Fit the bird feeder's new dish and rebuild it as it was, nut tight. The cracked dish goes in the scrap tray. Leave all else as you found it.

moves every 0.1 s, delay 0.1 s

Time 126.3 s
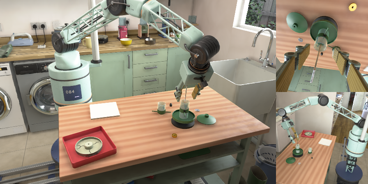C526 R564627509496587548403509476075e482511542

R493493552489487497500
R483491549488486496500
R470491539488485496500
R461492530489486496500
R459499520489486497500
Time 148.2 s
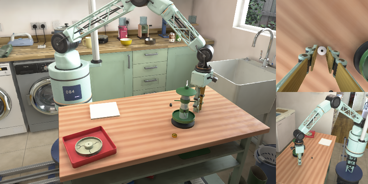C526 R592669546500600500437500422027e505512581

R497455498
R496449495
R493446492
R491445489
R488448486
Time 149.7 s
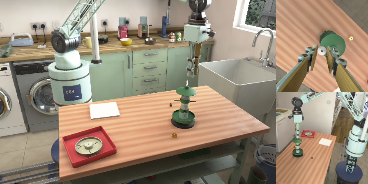C526 R569599519501600500437501422027e471475574

R487509485
R495518493
R498516498
R500508501
hold
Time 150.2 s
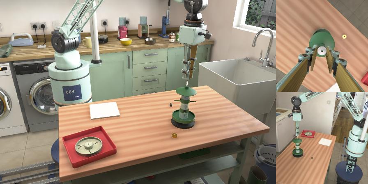C526 R564604514499600500437500422027e471476572

hold
hold
R500501500
R500502500
R500504500
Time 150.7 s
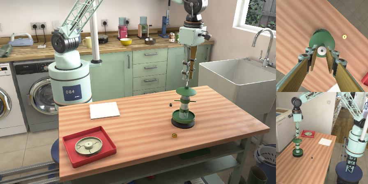C526 R564604514500600500437500422027e471476572

R500505500
R500505500
R499505500
hold
hold
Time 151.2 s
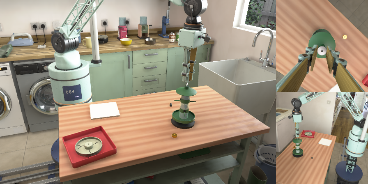C526 R564607514500600500437500422027e472477571

hold
R501508500
R501516500
R500518500
R500513500
R500506500
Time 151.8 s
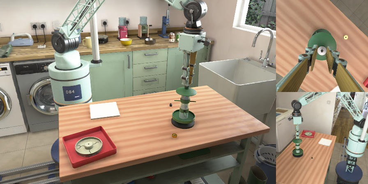C526 R564612514499600500437500422027e473479570

hold
hold
hold
R500500500500500500522
hold
hold
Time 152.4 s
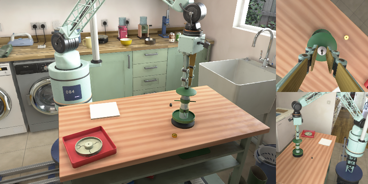C526 R564613514500600500437500422033e473479570

hold
hold
hold
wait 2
R500486500500496500500
R499473498500492500500
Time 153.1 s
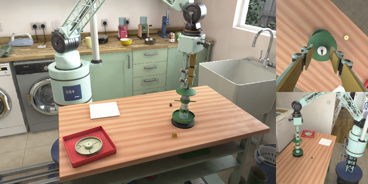C526 R564612514500600500439500421050e473479571

R497465495500487500500
R495470490500482500500
R492478484501480500500
R489485479500480500504
R487498473500480500500
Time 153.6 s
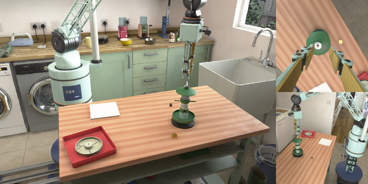C526 R561598508500600500465500406050e468475570

R485507470500480501500
R485513469500481501500
R486516471500481500500
R488520476500481500500
R489524478499480500500
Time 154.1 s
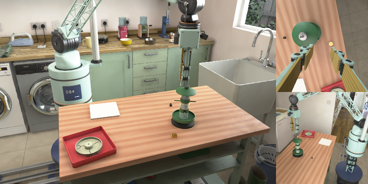C526 R554604493500600501500501400054e466479560

R491528481499480500500
R491531483499480500500
R493537485499480500500
R494541487499480500500
R494544488499480499500
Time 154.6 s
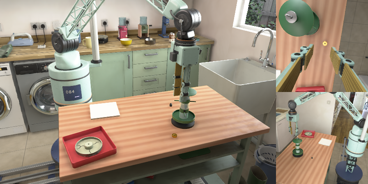C526 R550621485499600501536501407054e469487552

R494549489499480499500
R496554492499480499500
R497556494499481500500
R498558496499481500500
R499557497499483499500
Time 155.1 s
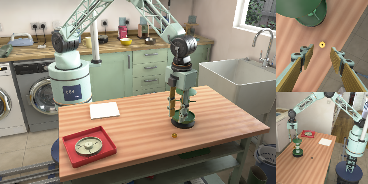C526 R548649480499600501566501425054e474500544

R499547499499487499500
R500534500499491499500
R500518500
hold
hold
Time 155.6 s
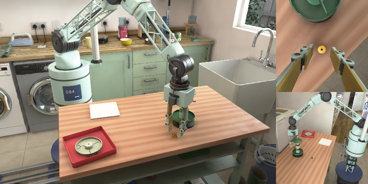C526 R548665480500600500577500436054e478508541

hold
R500505501
R500510501
R501512500
R501509499
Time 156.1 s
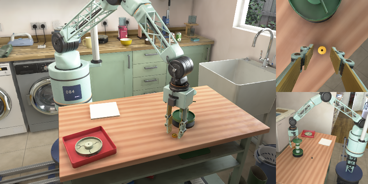C526 R548668480500600500576500435054e479509540

R500504500
hold
R500500500
hold
R500500500500500500460
R500500500500500500460
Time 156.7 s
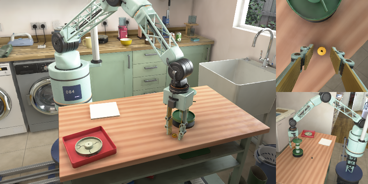C526 R548669480500600500576500435054e479510540

R500500500500500500460
hold
R500500500500500500460
R500500500500500500470
hold
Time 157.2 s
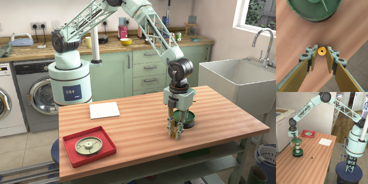C526 R548669480500600500576500435026e479510540

hold
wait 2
R500485500500497500500
R500470500500493500500
R501454502500487500500
R501451503500482501500
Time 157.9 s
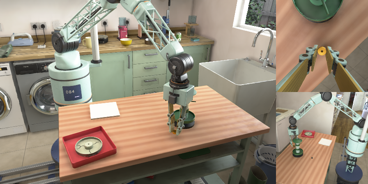C526 R548658480501600500582499443026e476503543

R502450504500480501500
R503451506501479501500
R504455508501479501500
R505457510501480501500
R506460511500480501500
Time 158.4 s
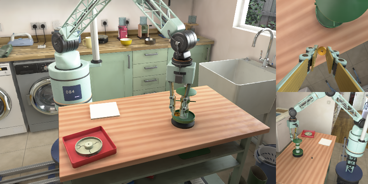C526 R550634484500600500597500477026e471491550

R507462512500479500500
R507465514501479500500
R508466516501480500500
R509469519501480501500
R510472520500480501500
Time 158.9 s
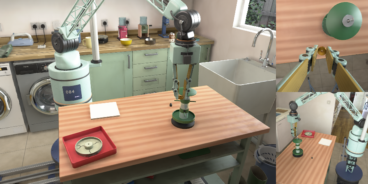C526 R554615492501600500599499514026e468482558

R511473522500481501500
R513473526501481500500
R515472530501481500500
R516473531501481500500
R515480529501480500500
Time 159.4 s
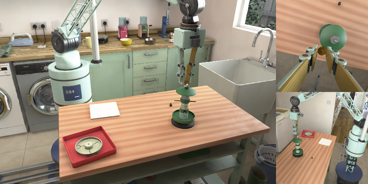C526 R560601505500600499588500547026e468476568

R512488524501480501500
R508498517501480500500
R506506511501481500500
R503512505501486500500
R501514502501492500500
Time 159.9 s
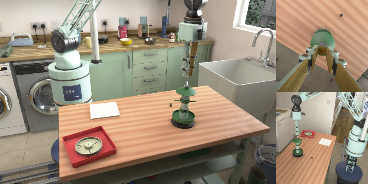C526 R565601514500600500568500574026e470476572

R500509501
R500503500500499499500
hold
hold
R500501500
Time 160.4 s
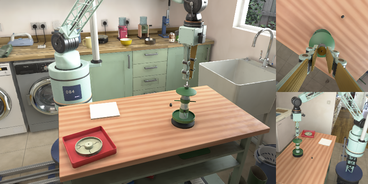C526 R565603514500600500565500576026e471476572

R499502500
R500504500
R500504500
R500505500
R500505500
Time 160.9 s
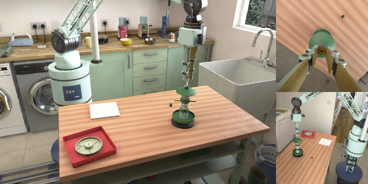C526 R564605514500600500565500576025e471476571

hold
hold
hold
R500505500
R500509500
R500512500
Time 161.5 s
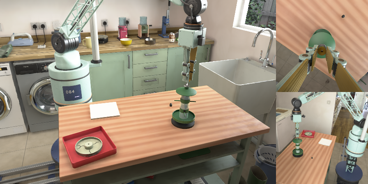C526 R564607514500600500565500576025e472477571

R500509500
R500505500
hold
hold
R500500500500517500500
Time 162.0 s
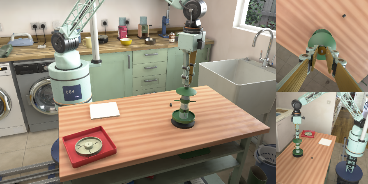C526 R565610514500600500565500576025e472478571

R500500500500535500500
R500500500500544500500
R500500500500543500500
R500500500500543500500
R500500500500543500500
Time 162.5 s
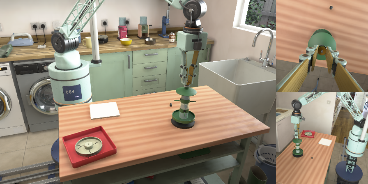C526 R564610514500600500597500523025e472478571

R500500500500543500500
R500500500500544500500
R500500500500544500500
R500500500500544500500
R500500500500543500500
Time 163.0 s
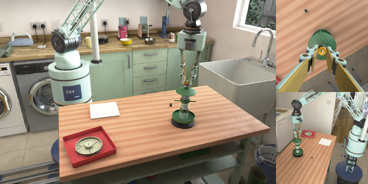C526 R564610514500600500585500447025e472478571

R500500500500543500500
R500500500500544500500
R500500500500544500500
R500500500500543500500
R500500500500543500500
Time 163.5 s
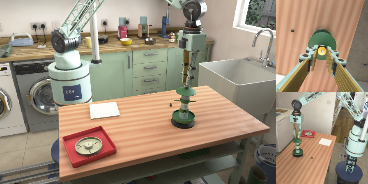C526 R564610514500600500523500403025e472478571

R500500500500543500500
R500500500500544500500
R500500500500544500500
R500501500500543500500
R500500500500543500500
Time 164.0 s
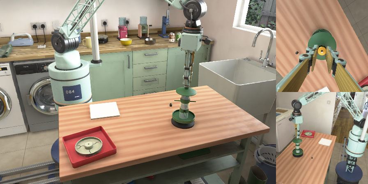C526 R564610514500600500447500415025e473478571

R500500500500544500500
R500500499500544500500
R500501499500543500500
R500500499500543500500
R500500500500544500500
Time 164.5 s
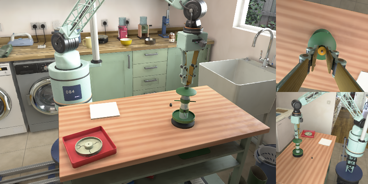C526 R564610514500600500403500477025e473478571

R500501499500544500500
R500501499500544500500
R500500499500544500500
R500500500499543500500
R500500500500543500500
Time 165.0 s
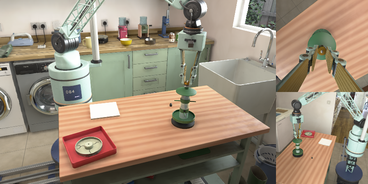C526 R564610514500600500415500553025e473478571

R500500499500543500500
R499500499500544500500
R499501500500544500500
R499500500500544500500
R500500500500543500500
